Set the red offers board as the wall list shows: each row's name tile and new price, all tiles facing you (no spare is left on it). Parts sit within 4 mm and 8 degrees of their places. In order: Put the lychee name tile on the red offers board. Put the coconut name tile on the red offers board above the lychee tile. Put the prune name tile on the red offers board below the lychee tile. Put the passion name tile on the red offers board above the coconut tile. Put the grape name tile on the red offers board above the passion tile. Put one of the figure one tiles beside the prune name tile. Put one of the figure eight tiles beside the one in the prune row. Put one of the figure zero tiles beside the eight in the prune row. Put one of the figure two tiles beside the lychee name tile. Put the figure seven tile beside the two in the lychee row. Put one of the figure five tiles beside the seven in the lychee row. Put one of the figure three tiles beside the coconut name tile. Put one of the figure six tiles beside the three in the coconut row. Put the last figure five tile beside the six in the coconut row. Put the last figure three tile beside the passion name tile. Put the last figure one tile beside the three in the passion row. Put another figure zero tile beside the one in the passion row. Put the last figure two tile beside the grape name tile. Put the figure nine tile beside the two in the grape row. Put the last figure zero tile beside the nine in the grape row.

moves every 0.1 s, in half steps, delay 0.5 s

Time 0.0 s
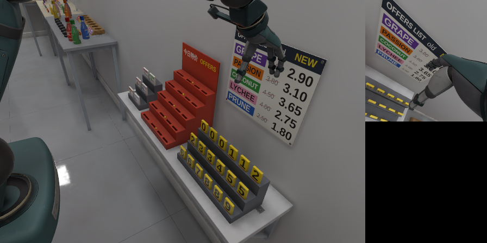C536 R551563392500600499591500542096t515488623i523605624m506606625e445502341

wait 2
Ri501500500
Ri502500500m501500500
Rm502500500
Rm502500500
hold
Ri501500500
hold
Rt500501500i501499500m500499500
R492504514500498500500t500511501i500485501m500488500
R479510536501492498500t500512501i500485501
R465516561502486497500t500515501i500487500m500488500
R452520579503484495500t500513500i500489500m500488500
R444522588503482495500t500513500i500488500m500488500
R438524591503480495500t500512500i500488500m500488500
R433524591503480495500t500512500i500488500m500488500
R430524589505480496500t500510500i500488500m500488500
R425526586505480496500t500509500i500495500m500488500
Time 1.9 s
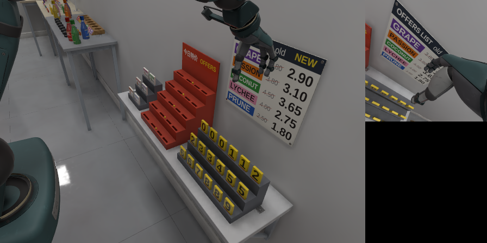C536 R547565398502600500589499546077t515500624i524590625m506595625e444502342

R422526582504480498500t500508500i500495500m500495500
R420526578504480498500t500503500m500495500
R418524577505480496500t500503500
R415524575505480496500t500506498i499496499m500495498
R410526571505480496500t500501500i500499500m500499500
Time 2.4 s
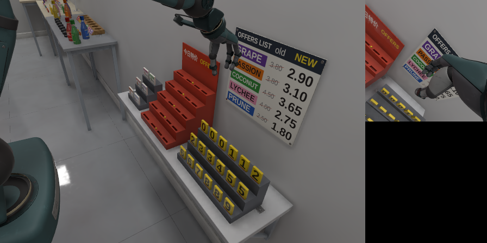C536 R531571421506600503579493561041t515518624i524573625m506576625e438501347

R408526567504480498500
R407524564505480499500t500498501
R405524560506480497500i500501500
R401526556506480497500
R398526552505480499500
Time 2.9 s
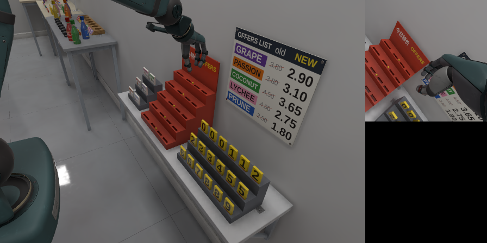C536 R510578440509599508566488574026t515526624i524567625m506567625e433500351

R397526549505480499500
R398526545505480499500
R395526541505480499500
R393526537505478499500
R392526534505478499500
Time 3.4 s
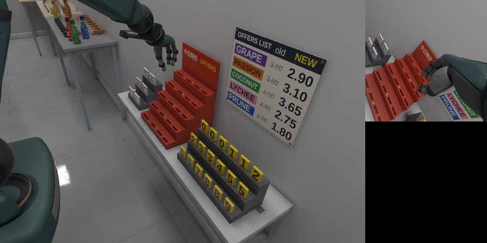C536 R487585456510599514551483584026t515526625i524567625m506567625e428500355

R391526529505480499500
R391526524505480499500
R389526519505480499500
R389526516506480501500
R386526513506480501500
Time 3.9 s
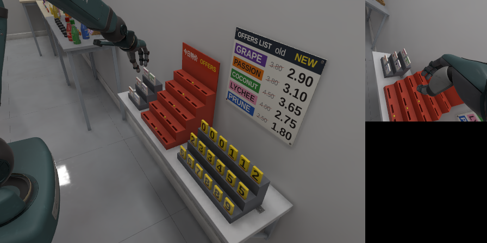C536 R460592467509598520534478591027t515526625i524568625m506567625e423501359

R387526508504480500500
R388526502504478500500
R389526500507478500500
R387526495506480501500
R388526490506480501500
